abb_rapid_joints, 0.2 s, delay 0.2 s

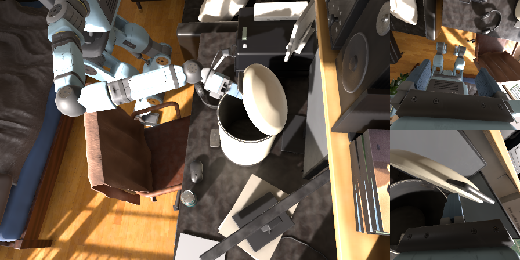R joints 104 68 -106 91 -156 40 -156, 760 -583 498, 93 -28 -25, 2 -63 78, 0. L joints 126 15 -94 87 -55 97 -107, 512 2 649, 0 0 -100, 0 -100 0, 94. Torso joints 344. Camera 755 -1019 1237, -16 37 -92, 99 11 -13
T_ROB_R: MoveAbsJ [104.5,67.9,-106.2,90.9,-155.6,40.2,-156.4], vmax, fine, tool0;
T_ROB_R: g_MoveTo 0.0;
T_ROB_L: MoveAbsJ [126.2,15.0,-93.8,87.3,-55.3,97.2,-106.7], vmax, fine, tool0;
T_ROB_L: g_MoveTo 94.0;
Set_torso [344.1];

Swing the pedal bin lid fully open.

T_ROB_R: MoveAbsJ [103.6,55.0,-105.3,70.8,-148.9,33.4,-161.3], vmax, fine, tool0;
T_ROB_R: g_MoveTo 0.4;
T_ROB_L: MoveAbsJ [126.2,14.9,-93.8,87.3,-55.3,97.1,-106.5], vmax, fine, tool0;
